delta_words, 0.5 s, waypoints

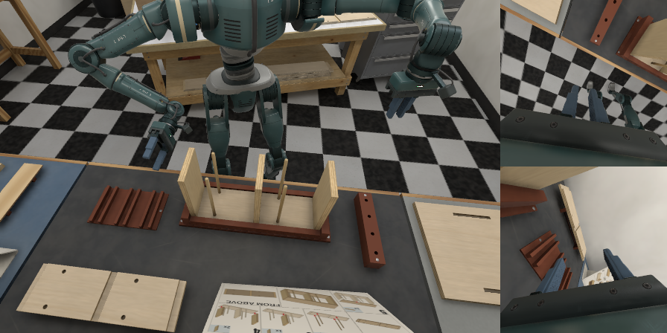R -311 650 509, -21 17 -96, -4 -99 -17, 72. L 422 482 559, 0 100 0, -99 0 -11, 20. Base. Camera 803, 1 80 60, 100 -1 0

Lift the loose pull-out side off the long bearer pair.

R down 1 L near 1 tipaway 0 B499420539
